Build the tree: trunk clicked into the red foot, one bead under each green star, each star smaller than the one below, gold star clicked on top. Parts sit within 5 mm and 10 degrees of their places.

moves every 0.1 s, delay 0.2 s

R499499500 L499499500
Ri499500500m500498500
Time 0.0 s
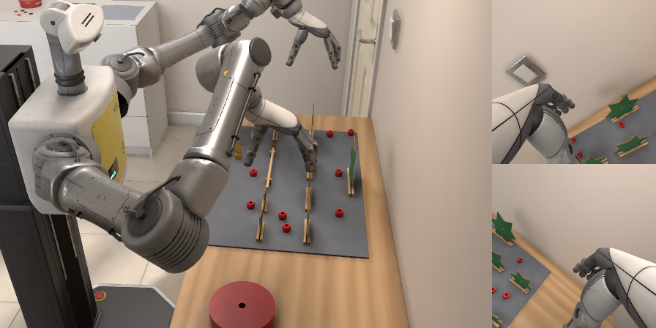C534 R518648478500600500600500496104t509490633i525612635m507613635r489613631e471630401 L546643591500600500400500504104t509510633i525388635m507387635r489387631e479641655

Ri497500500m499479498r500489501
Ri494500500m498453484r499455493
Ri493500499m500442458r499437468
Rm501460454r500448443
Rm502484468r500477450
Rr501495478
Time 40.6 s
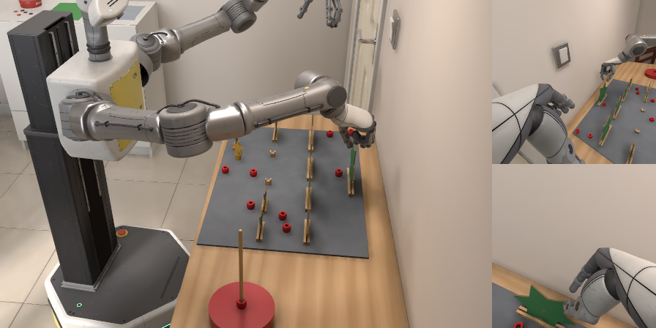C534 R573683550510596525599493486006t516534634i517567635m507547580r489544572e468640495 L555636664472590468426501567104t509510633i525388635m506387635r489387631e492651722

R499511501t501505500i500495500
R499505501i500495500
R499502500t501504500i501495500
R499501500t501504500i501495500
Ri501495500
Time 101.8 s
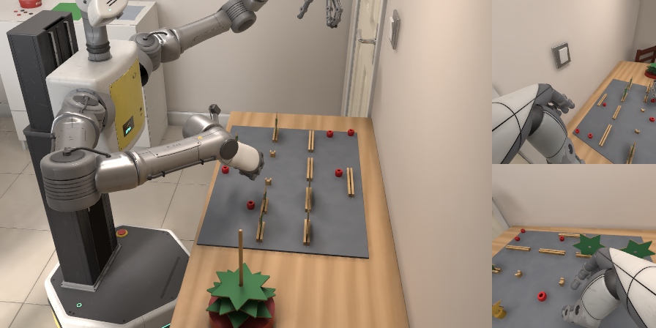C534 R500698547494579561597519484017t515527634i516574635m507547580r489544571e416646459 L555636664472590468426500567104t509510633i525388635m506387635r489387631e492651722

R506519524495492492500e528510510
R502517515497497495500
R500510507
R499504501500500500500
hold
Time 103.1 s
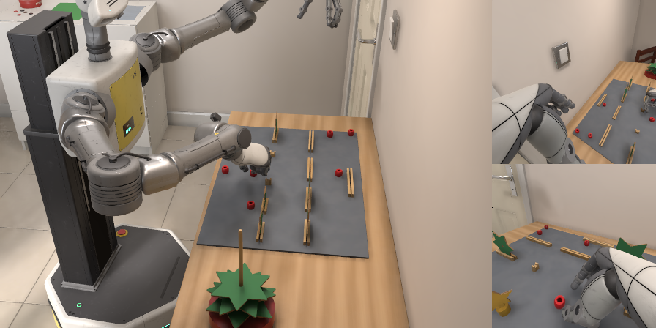C534 R506710564498587550600500504017t515527634i516574635m507547580r489544571e435654465 L555636664472590468426501567104t509510633i525388635m506387635r489387631e492651722

R499505504
R499511509
R500513511
R500511511
R499507508
R498504505t501503500i500499500
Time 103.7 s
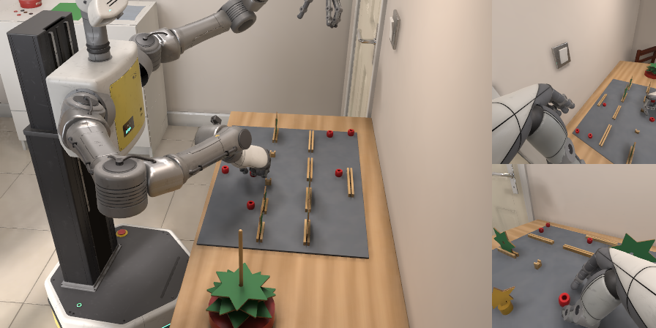C534 R506714567498587550600500504017t515527634i516574635m507547580r489544571e438656466 L555636664472590468426501567104t509510633i525388635m506387635r489387631e492651722

R498502502t501506500i500495500
R499501501t501509500i500492500
Rt501505500i500492500
Rt501504500
Rt500503499i500497499
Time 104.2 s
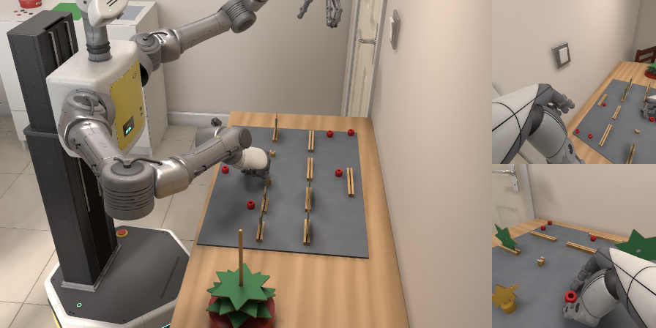C534 R506717569498587550600500504010t516532634i516570636m507547580r489544571e441658467 L555636664472590468426501567104t509510633i525388635m506387635r489387631e492651722

Rt500508497i501493497m500500497r500500497
Rt501509497i502492497
Rt501510498i502491498m500500496r500500497
R498498500t500509498i501492498m500500497r500500497
R498489498t501509498m500500497r500500497
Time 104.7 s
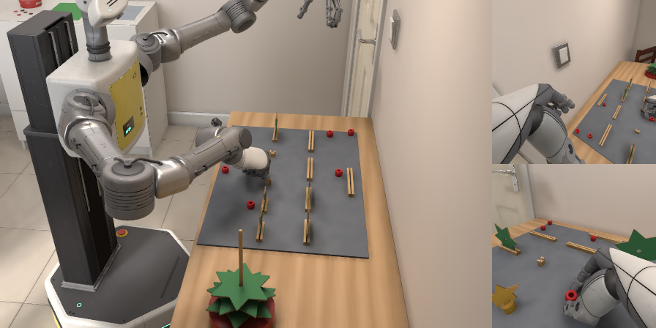C534 R506717569498587550600500504007t516534634i517567635m507547577r489544569e441658467 L555636664472590468426501567104t509510633i525388635m506387635r489387631e492651722

R499479494t501508498m500500497r500500497
R498471481500503501500t500508498m500500497r500500497
R497465467499506503500
R496464455498508503500t500509498m500500497r500501497
R495464448498509503500
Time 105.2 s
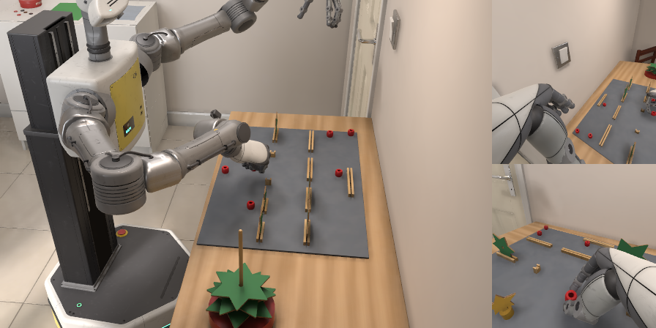C534 R506708563499587550600501500006t516535634i517567635m507547573r489544564e437654466 L555636664472590468426501567104t509510633i525388635m506387635r489387631e492651722

R495466445499509503500t500509498m500500497r500501498e455479490
R495468444499509503500
R495470442498510502500t500509497m500501498r500501499
R494471442498510502500
R494472443498510501500
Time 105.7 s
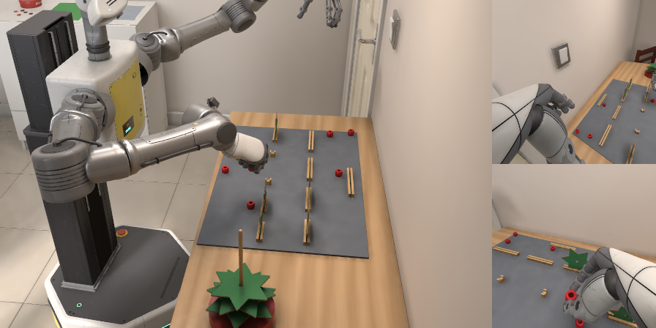C534 R504689535502588547598506483006t516535635i517567635m507547569r489545561e413642459 L554636664472590468426501567104t509510633i525388635m506387635r489387631e492651722

R494472442499511501500
R494474442499511501500
R494474442498511500500
R494475442498512499500
R494476442499513499500
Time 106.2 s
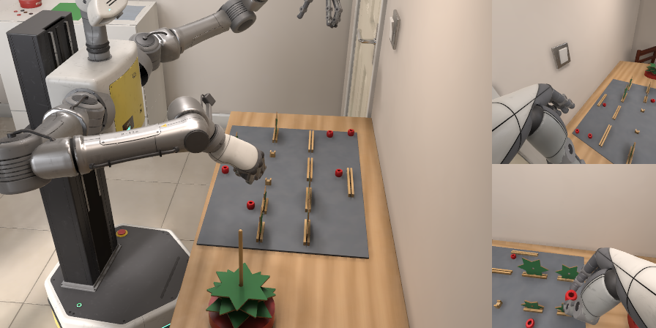C534 R502675503510589544593507464007t516535634i517567635m507548568r489546561e394637459 L554636664472590468426501567104t509510633i525388635m506387635r489387631e492651722

R493476441499513498500t500508498i501491498r500501499
R493477441499513498500
R493479441499514497500
R493480441500516497500
R493482444500516496500
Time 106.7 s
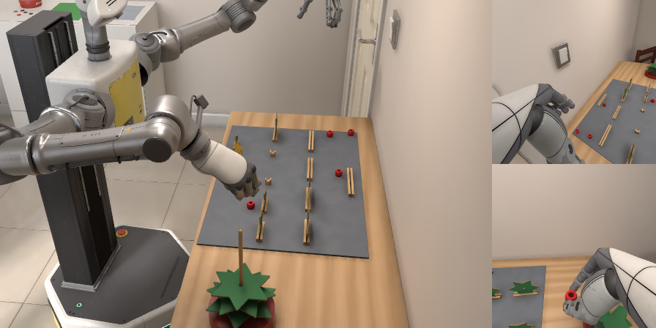C534 R501663474521589539583505445007t516535634i516567636m507548568r489547560e383634460 L554636664472590468426501567104t509510633i525388635m506387635r489387631e492651722

R493485449500515496500t500508498
R494491460500513497500t500508498
R496497471500511497500t500508498
R498504484t500509498
R499508494499503499500t500509498
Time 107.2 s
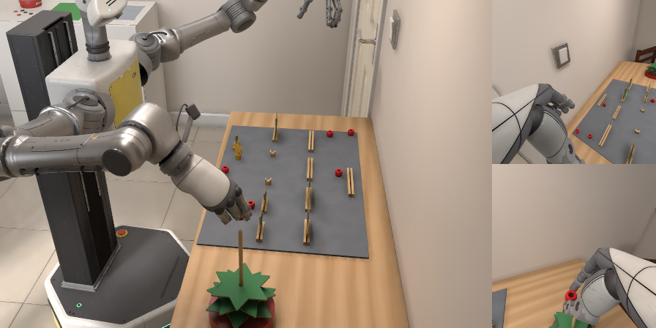C534 R498655443537587533565501424007t516534634i516567636m507548568r489547560e379633461 L554636663472590468426501567104t509510633i525388635m506387635r489387631e492651722

R499506499t500509498
Rt500508498
Rt500508498
Rt500508497
Rt500508497
Rt500508498
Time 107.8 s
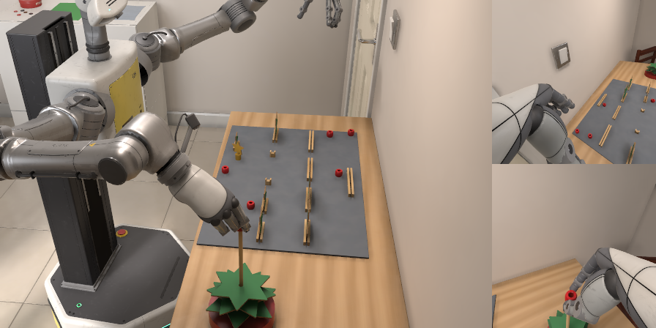C534 R498657440540587531561500421007t516535634i516567636m507548568r489547560e378633461 L554636664472590468426501567104t509510633i525388635m506387635r489387631e492651722

R500498502t500508498
R500498503t500508498
Rt500509498
Rt500509498
Rt500508498
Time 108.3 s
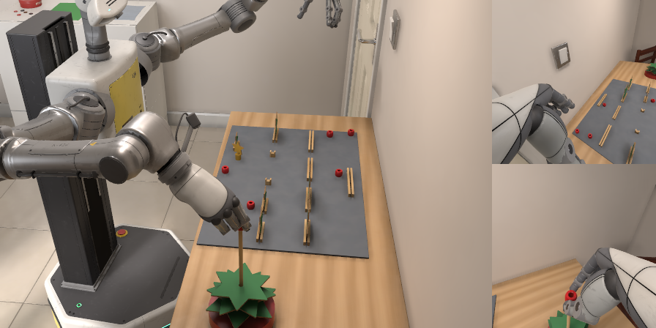C534 R498657440540587530561500421007t516534634i516567636m507548568r489547560e378633461 L554636663472590468426500567104t509510633i525388635m506387635r489387631e492651722

Rt500508498
R499500501t500508498
R499501501t500508498
R499503501t500508498
R499505501t500508498
R499507501t500508498
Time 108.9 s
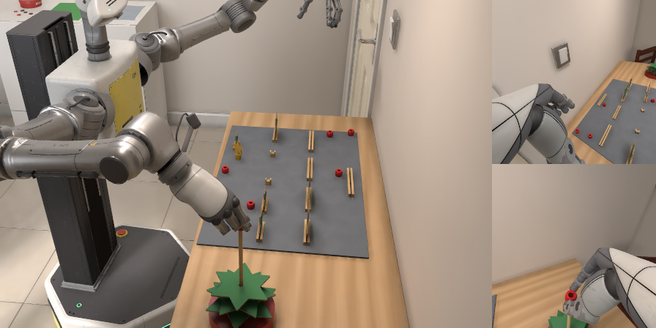C534 R498658440540587530561500421007t516534634i516567636m507548568r489547560e378633461 L554636664472590468426500567104t509510633i525388635m506387635r489387631e492651722

R499507501t500508498
R499511501t500508498i502491497
R499518501t500508498
R499527501t500509498
R499535501t500509498
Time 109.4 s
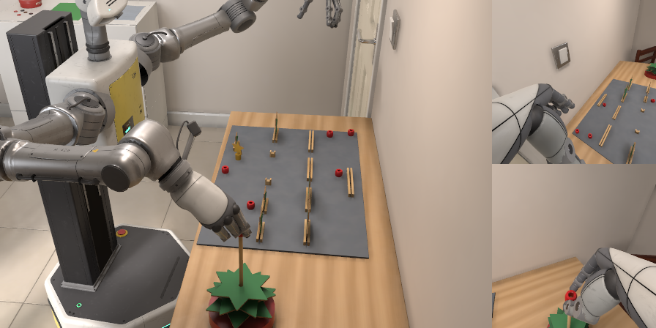C534 R498662440540587530561500421007t516534634i517567636m507548568r489547560e377633461 L554636664472590468426501567104t509510633i525388635m506387635r489387631e492651722

R499540501t500509498
R499541501t500509498
R499538501t500509498
R499531500t500509497
R499524501t500509497
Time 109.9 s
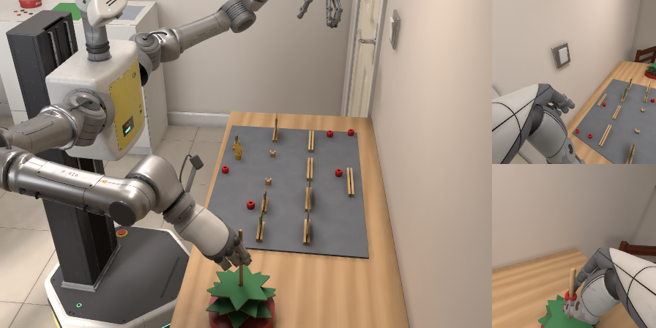C534 R498682440540587530561500421007t516534635i517566635m507548568r489547560e377634461 L554636664472590468426501567104t509510633i525388635m506387635r489387631e492651722

R499517501t500509498
R499511501t500509498
R499506501t500509498
R499502501500500500500t500505499i500496499
R499500500t500500499i500499500
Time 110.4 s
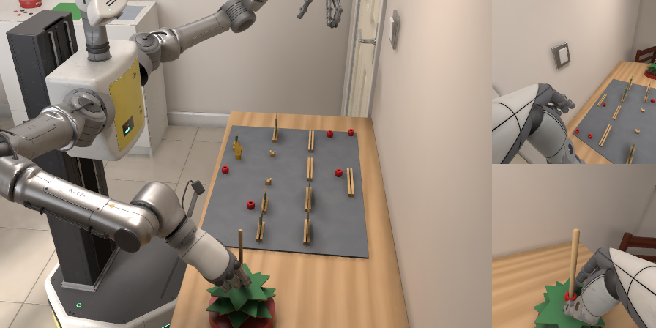C534 R498695440540587531561500421007t516534635i517566635m507548568r489547560e378636460 L555636663472590468426500567104t509510633i525388635m506387635r489387631e492651722

R499500500t500499500i500501500
hold
R499499501t500499500i500501500
Rt500499500i500501500
Rt499496500i500504500
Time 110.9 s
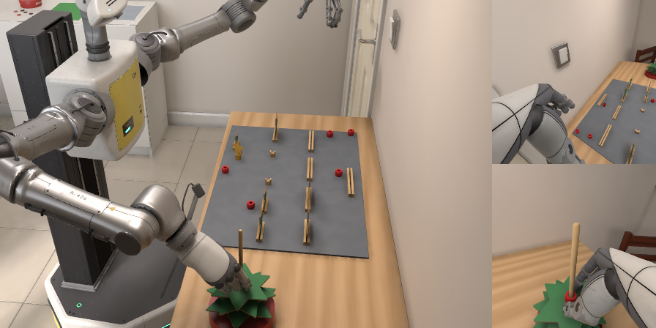C534 R498696440540587531561500421010t515532635i517568635m507548568r489547560e378636460 L554636664472590468426501567104t509510633i525388635m506387635r489387631e492651722

hold
Rm500499504r500498504
Ri499501500m500499506r500498505
R497496499m499500506r500499506
R493491496m499500507r500499506
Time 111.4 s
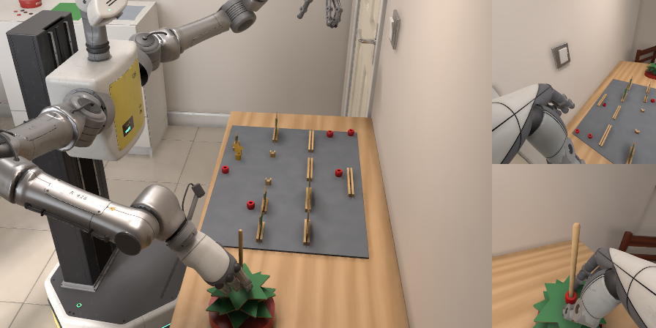C534 R498696440540587531561500421015t515528635i517572635m507548569r489546561e378636460 L554636664472590468426500567104t509510633i525388635m506387635r489387631e492651722

R487487495r500499506
R481484496500499500500m500499504
R478484504500498500500t501505500i500496500m500500503
R479487518500495500500t501506500i500495500r500500501
R485491530500493500500i500495500
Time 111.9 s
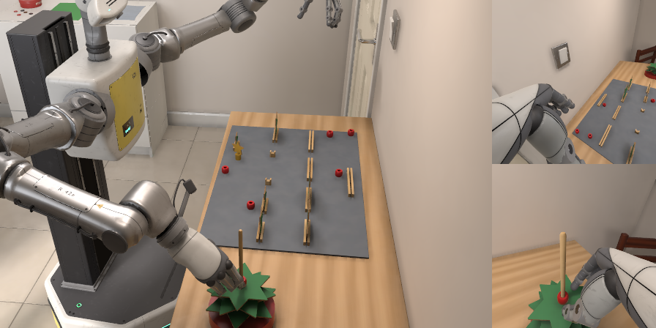C534 R493691438539587531562500421015t515528635i516573636m507547578r489544570e374633462 L555636663472590468426500567104t509510633i525388635m506387635r489387631e492651722

R493494538499492501500t500505499i500495499m500500499
R501497545498490501500t500501500i500498500m500501500
R508498551497489501500
R515498554496489502500m500500501
R521498555495489502500
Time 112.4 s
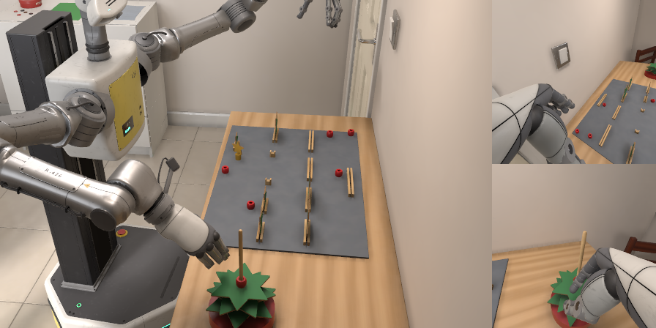C534 R487687454535588533571498430005t516535634i517566635m507547580r489544571e366629466 L554636664472590468426500567104t509510633i525388635m506387635r489387631e492651722

R526499556494489502500
R529498555493490502500
R531498552492490502500
R534498551491490502500e559522488
R536498550491490502500
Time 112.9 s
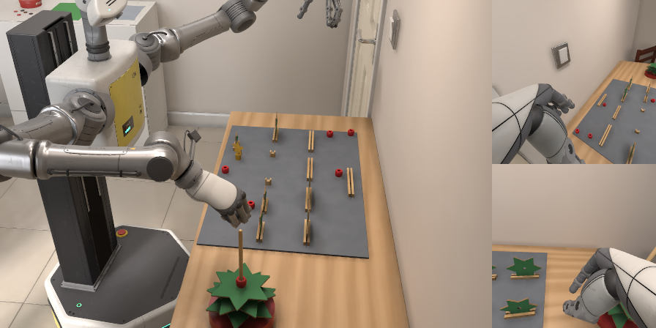C534 R498687484526592530583494445006t516534635i517566636m507547581r489544571e380635460 L555636664472591468426500567104t509510633i525388635m506387635r489387631e492651722

R538497549490490503500
R539498548489490503500
R540498547489490503500
R541499544488490504500
R541499543487489504500
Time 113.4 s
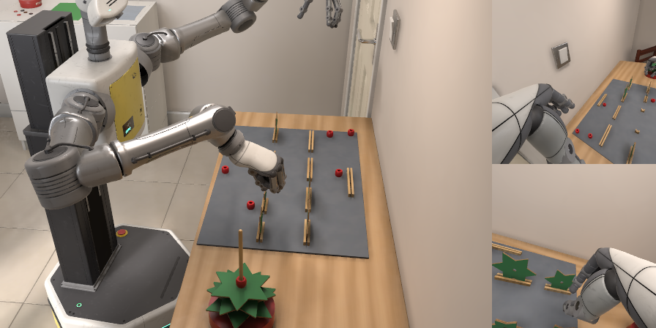C534 R516687507517597518592491461006t516534635i517566636m507547581r489544571e415645459 L555636664472591468426500567104t509510633i525388635m506387635r489387631e492651722

R538500538487490504500
R531501530488491504500
R523503520490493503500
R513505511493495501500
R506505504496497500500
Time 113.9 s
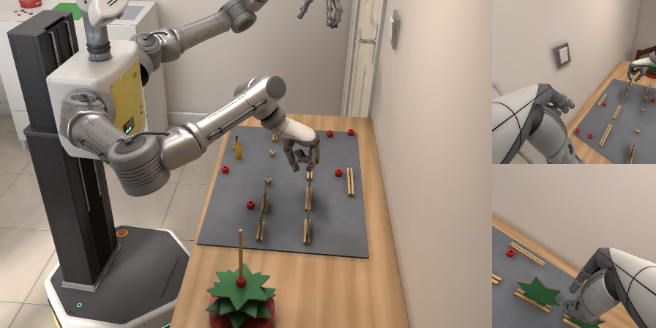C534 R538687531507600496598493483006t516534635i517566636m507547581r489544571e448647474 L555636664472590468426500567104t509510633i525388635m506387635r489387631e492651722

hold
hold
hold
hold
hold
hold
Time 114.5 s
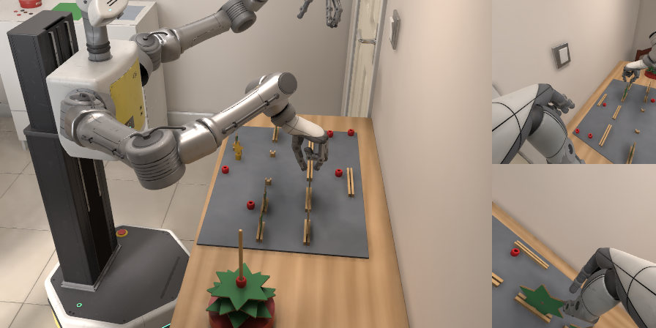C534 R542689534506599490599493489006t516534635i517566636m507547581r489544571e454647478 L555636664472590468426501567104t509510633i525388635m506387635r489387631e492651722

R498499499
R498500498
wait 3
R500506500
R500512500
R500516499
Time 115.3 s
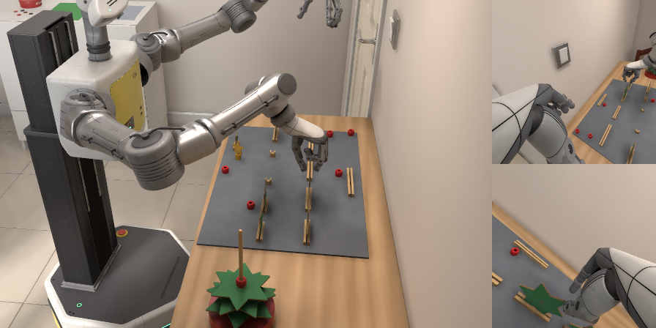C534 R542689533506599490599493489006t516534635i517566636m507547581r489544571e454647478 L555636664472590468426501567104t509510633i525388635m506387635r489387631e492651722

R500516499t500503500i500498500
R499511499t501506500i501494500
R499505500
R499502500t501505500i501494500
R499501500t501505500i501494500
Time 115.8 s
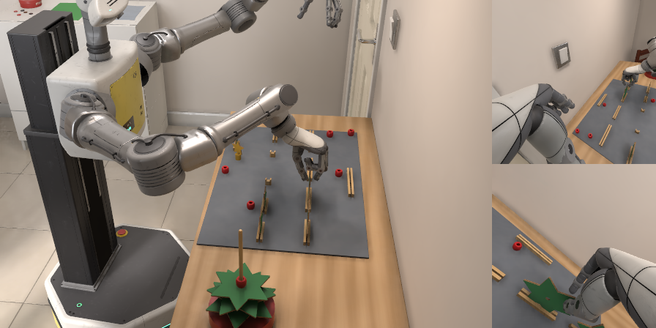C534 R543696533506599490599493489002t516537635i517564636m507547580r489544571e454650477 L555636664472590468426501567104t509510633i525388635m506387635r489387631e492651722

Rt501505500
Rt500501499i500497499
Rt501511496i502487495m500500498r500500499
Rt503522491i504478490m500500496r500500497
Rt504531486i505475487
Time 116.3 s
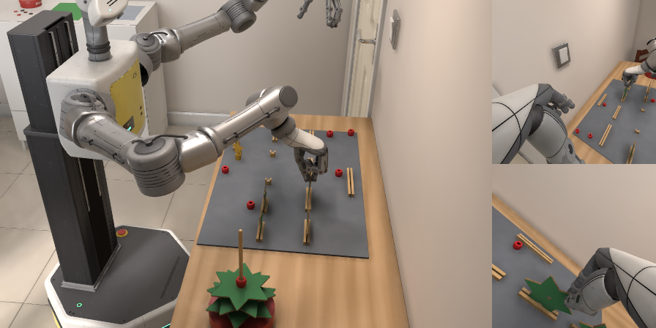C534 R543697533506599490599493489000t517542635i518558636m507547580r489544571e454651477 L555636664472590468426501567104t509510633i525388635m506387635r489387631e492651722

Rt504531485i505477487m500500497r500500497
R499498499t503530486i505473486m500500497r500500497
R499492499t503529487m500500497r500500497
R498485499501501500500t503528488m500500497r500500497
R495483496506506501500t503528488i505471486m500500497r500501497
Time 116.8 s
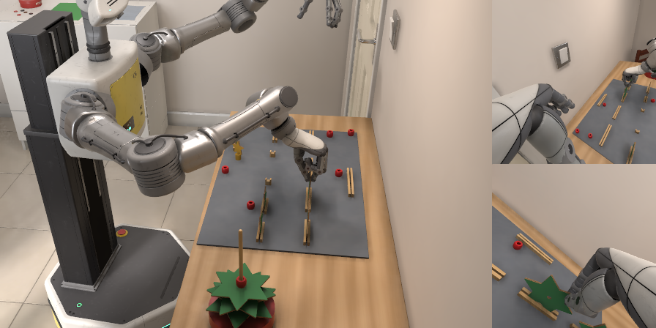C534 R543697533506599490599493489000t517544634i518557635m507547575r489544567e454651477 L555636664472590468426501567104t509510633i525388635m506387635r489387631e492651722

R491483490513513502500t503528488m500500497r500501497
R485483482518518502500t503528487m500500497r500501497
R479482475521521502500t503528487m500500497e474496483
R475481470522522503500t503528487m500501498r500501498
R472480466522522503500t503528487m500501498
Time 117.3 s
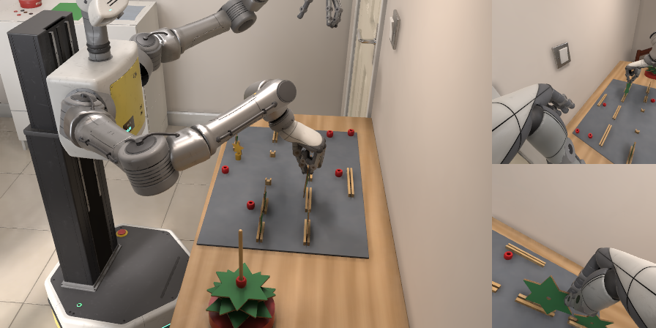C534 R539689530503600506596499471000t517544634i518556636m507547570r489545562e449648474 L555636664472590468426501567104t509510633i525388635m506387635r489387631e492651722

R470480463523522503500t503528487m500501499r499501499
R470481461523522503500t503528487
R469482459522522503500t503528487
R468483458522522503500t503528487
R468483457522522503500t503528487
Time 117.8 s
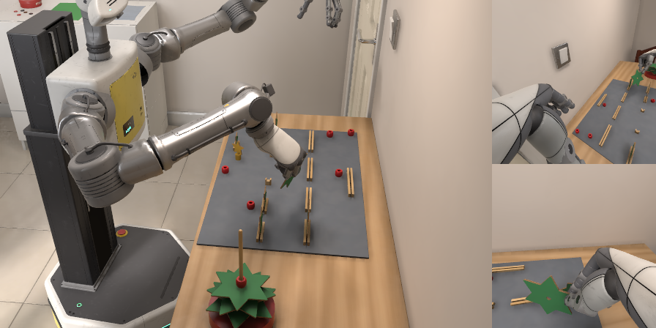C534 R525678513509589544576523439000t517544634i518556636m507548568r489546560e427647462 L555636664472590468426501567104t509510633i525388635m506387635r489387631e492651722

R468483455523521503500t503528487
R469485455522521502500t503528487
R470486455522521502500t503528487
R470487455522521503500t503528487
R471488456522521503500t503528487
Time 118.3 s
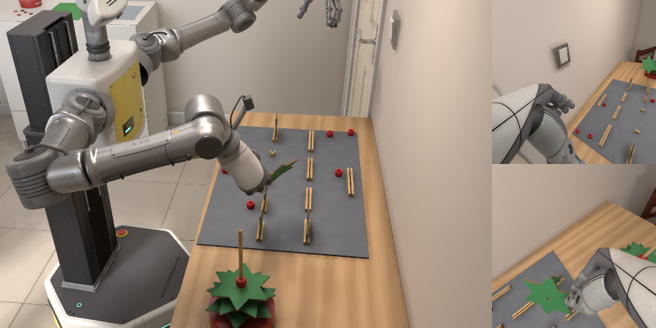C534 R510669490529566569546554429000t517544634i518556636m507548568r488546560e400643457 L554636664472590468426501567104t509510633i525388635m506387635r489387631e492651722

R472489456522521502500t503528487
R473490457522521502500t503528487
R474491458522521503500t503528487
R476493460523521503500t503528487
R478495462523521503500t503528487
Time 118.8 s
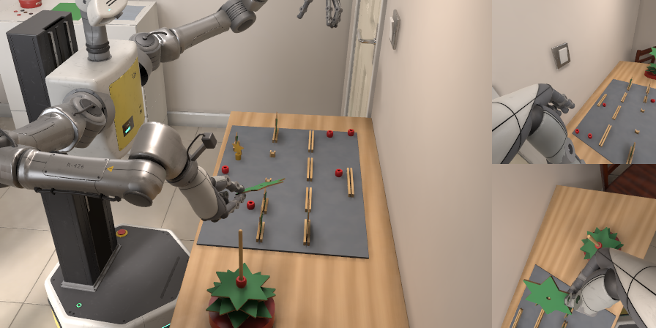C534 R497662465556538574517582446000t517544634i518556636m507548568r488546560e379634461 L554636664472590468426501567104t509510633i525388635m506387635r489387631e492651722

R480496466522521503500t503528487
R484498473521520502500t503528487
R489500480518518502500t503528487e493499502
R493505489513513502500t503528487
R497508497507507501500t503528487
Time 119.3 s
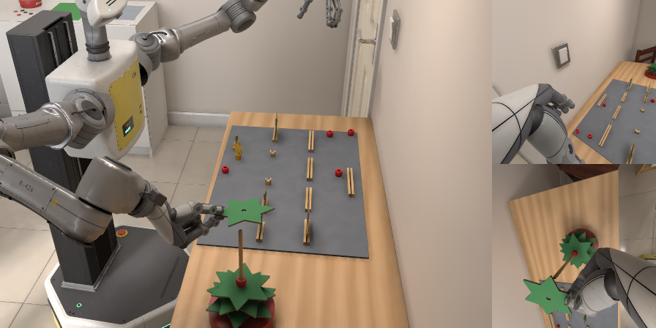C534 R487658445581513558496598483000t517544634i518556636m507548568r488546560e370628465 L554636663472590468426501567104t509510633i525388635m506387635r489387631e492651722

Rt503528487
R499501501t503528487
Rt503528487
Rt503528487
Rt503528487
Rt503528487
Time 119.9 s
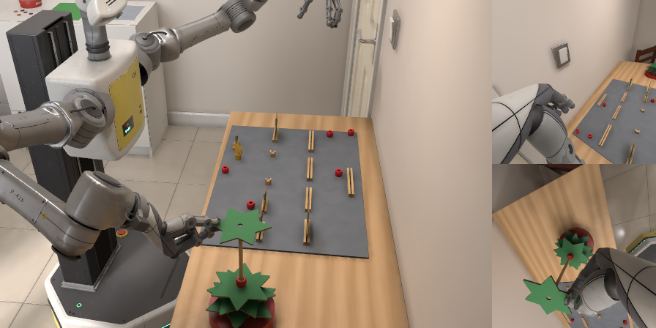C534 R486661441587508548493600496000t517544634i518556636m507548568r488546560e369628465 L554636663472590468426500567104t509510633i525388635m506387635r489387631e492651722

R499498503t503528487
R500498504t503528487
Rt503528487
Rt503528487
Rt503528487
Rt503528487
Rt503528487
R498500501t503528487
R498503500t503528487
R499507500t503528487
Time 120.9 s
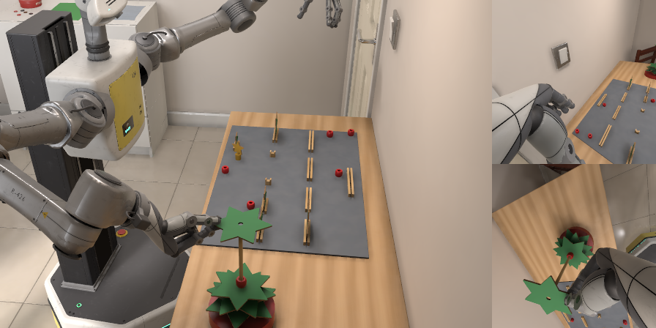C534 R486661442587508548493600496000t517544634i518556636m507548568r488546560e369628465 L554636663472590468426500567104t509510633i525388635m506387635r489387631e492651722

R499509501t503528487
R499509501t503528487
R499506501t503528487
Rt503528487
R499500502t503528487
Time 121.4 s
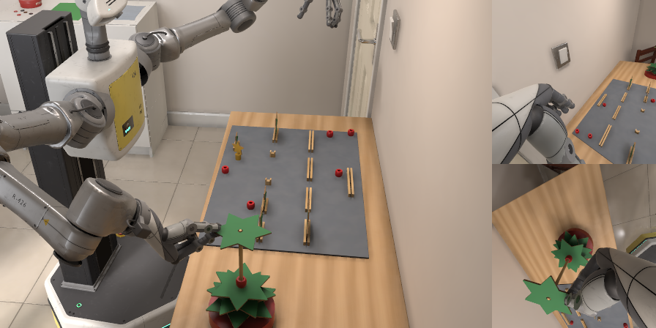C534 R486665441587508548493600496000t517544634i518556636m507548568r488546560e369628465 L554636663472590468426500567104t509510633i525388635m506387635r489387631e492651722

Rt503528487
Rt503528487
R499504501t503528487
R499516501t503528487
R499528501t503528487
